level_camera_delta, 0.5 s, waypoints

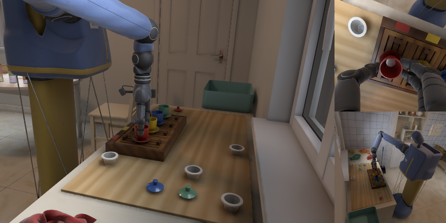R -83 369 952, 0 100 0, 0 0 100, 46, tips 0 -34 176, 15 34 178, -15 34 178. Base. Camera 475, 1 30 95, 100 -4 0

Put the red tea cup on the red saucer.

R500501500500500500504t500498500i500503500m500503500
